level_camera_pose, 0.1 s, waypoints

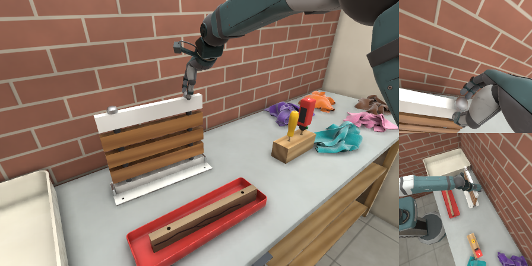R -45 226 692, -27 96 -1, -14 -3 99, 39, tips 14 20 124, 24 74 125, 7 74 125. Base. Camera 527, -1 48 88, 100 3 0
R489557423473596499486497599039t500500500i500500500m500500500 B500500500

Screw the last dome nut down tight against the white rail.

R494556425492600502465496594039t500499501
